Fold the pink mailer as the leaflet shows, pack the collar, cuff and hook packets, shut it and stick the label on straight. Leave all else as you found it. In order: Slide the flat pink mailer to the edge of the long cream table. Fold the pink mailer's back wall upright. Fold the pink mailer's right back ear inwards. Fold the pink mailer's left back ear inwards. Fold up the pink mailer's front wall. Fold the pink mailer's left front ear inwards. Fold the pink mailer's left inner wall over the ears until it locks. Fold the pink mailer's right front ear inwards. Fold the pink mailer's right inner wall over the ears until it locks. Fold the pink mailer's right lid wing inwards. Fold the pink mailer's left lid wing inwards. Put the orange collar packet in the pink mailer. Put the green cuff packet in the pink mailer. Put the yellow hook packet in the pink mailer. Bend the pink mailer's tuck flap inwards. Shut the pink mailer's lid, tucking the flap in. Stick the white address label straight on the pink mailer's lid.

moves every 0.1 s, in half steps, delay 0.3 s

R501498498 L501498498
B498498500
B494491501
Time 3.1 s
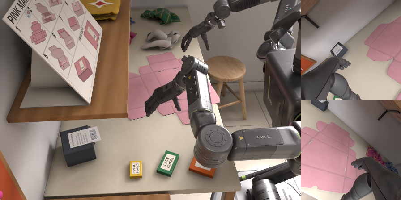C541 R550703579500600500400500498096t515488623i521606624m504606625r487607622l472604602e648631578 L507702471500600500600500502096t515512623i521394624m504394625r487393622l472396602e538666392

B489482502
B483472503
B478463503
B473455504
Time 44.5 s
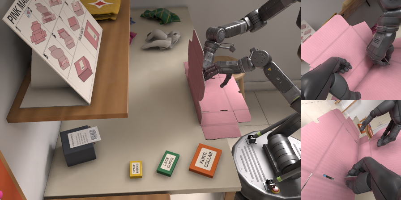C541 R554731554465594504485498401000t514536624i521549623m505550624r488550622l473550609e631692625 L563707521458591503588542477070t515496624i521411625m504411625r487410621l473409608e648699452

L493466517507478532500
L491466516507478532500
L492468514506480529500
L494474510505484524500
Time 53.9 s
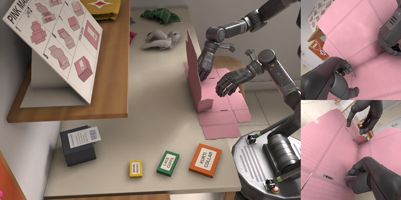C541 R554731554465594504485498401000t514536624i521549623m505550624r488550622l473550609e631692625 L575719514464593489589538526048t515485624i521422625m504421625r487420621l473418609e638693451

hold
L509504508500506504500
L522506518499510513500t500497500i500503500m500503500r500503500l500502500
L541510529499518522500t500495500i500505500m500505500r500505500l500505500
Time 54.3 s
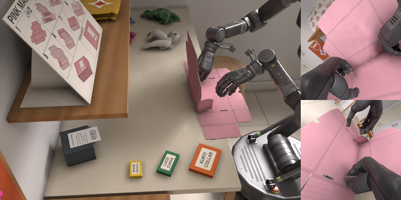C541 R554731554465594504485498401000t514536624i521549623m505550624r488550622l473550609e631692625 L575719514464593489589538526049t515485624i521421625m504421625r487420621l473418609e638693450

L552512535497522529500m500505500
L558514539498526531500t500496500i500505500m500505500r500505500l500504500e528510488
L559512541497526533500i500501500m500501500l500503500e524508491
L559514541497526533500t500493499i500503500m500502500e524510495
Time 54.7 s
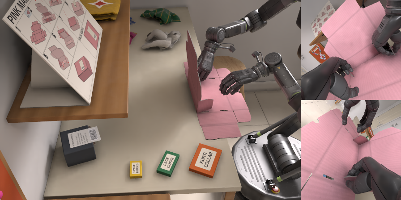C541 R554731554465594504485498401000t514536624i521549623m505550624r488550622l473550609e631692625 L581720518453588492586548518043t515482624i521424625m504424625r488423621l473422609e641694449

L558514539498526531500t500500499i500501500m500501500e524510498
L555516537499526530500t500495499i500503499m500502499e521510500
L551522536499524530500t500502500i501500500m500501500e517510507
L528546531500516521500t500501501i500499500e511512518
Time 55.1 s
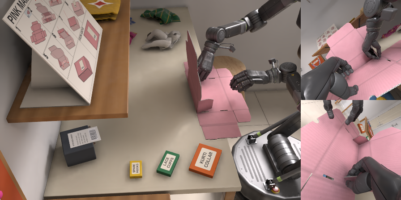C541 R554731554465594504485498401000t514536624i521549623m505550624r488550622l473550609e631692625 L592722526434575500575566503034t515477624i521428625m504427625r488427621l473425609e646696448

L501564522500510512500i500499501e505512524
L470550512e492504521
L453516509499502497500e480496511
L453476505499500490500e476488498
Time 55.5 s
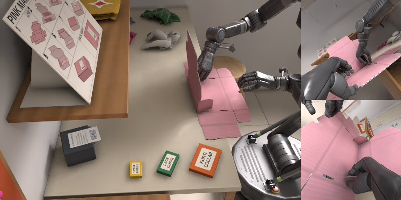C541 R554731554465594504485498401000t514536624i521549623m505550624r488550622l473550609e631692625 L600728533422562510562578493034t515478624i521428625m504428625r488427621l473425609e649698449

L467450501497500485500e478486487
L470436499498500480500e475482483
L462436498497498477500e470480487
L450442499497500477500t500492499e464478490
